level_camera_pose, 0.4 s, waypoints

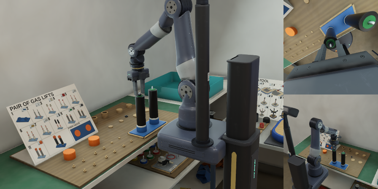R -43 524 1634, 0 100 0, 78 0 63, 34. Base. Camera 1589, -2 31 95, 100 6 0
R489631659500600500578500563034 B500500500

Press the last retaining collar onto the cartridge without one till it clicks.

R487624665500600501578499563037
